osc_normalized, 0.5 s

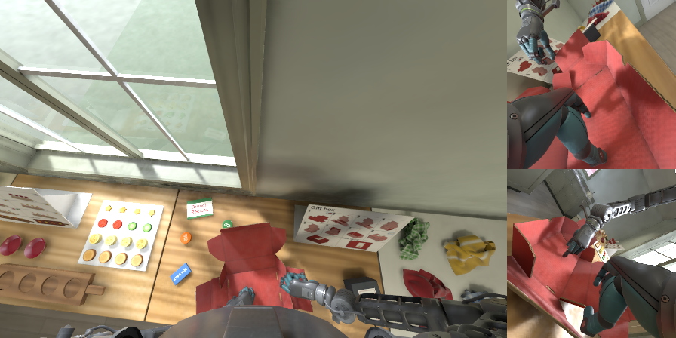R 55 -154 127, 40 22 -89, -11 97 19, 26, tips 15 18 109, 16 74 109, 6 44 72, -10 40 64. L -41 46 17, 16 6 -98, -37 93 -1, 46, tips 15 -2 124, 13 -82 125, 6 -43 73, -10 -40 65. Base. Head 0 69. Camera 216 1 964, 36 0 -93, 0 -100 0

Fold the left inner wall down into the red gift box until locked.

[0.056, 0.058, -0.106, -0.079, -0.077, 0.006, 0.38, 0.002, -0.043, -0.009, 0.000, 0.047, -0.002, 0.000, 0.000, 0.023, 0.000, 0.000, 0.017, 0.000, 0.000, 0.000, 0.000, 0.000, 0.000, -0.04, 0.000, 0.000, 0.000, 0.000, 0.000, 0.000, 0.000, 0.000, 0.000, 0.000, 0.000, 0.000, 0.000, 0.000, 0.000, 0.000, 0.000]
